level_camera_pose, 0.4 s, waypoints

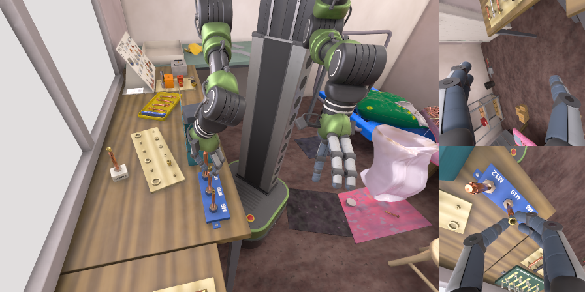R -27 456 425, 10 100 -1, 87 -9 -48, 10, tips 0 -12 146, 12 13 146, -12 18 146. L 241 344 292, -13 71 -70, 13 71 69, 126, tips 0 75 145, 12 -74 147, -12 -74 147. Base. Camera 601, 1 65 76, 100 -1 0
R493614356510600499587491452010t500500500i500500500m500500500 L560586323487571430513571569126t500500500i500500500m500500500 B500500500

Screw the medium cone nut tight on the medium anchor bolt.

R492614358504600492490493401000t500504499i500495498
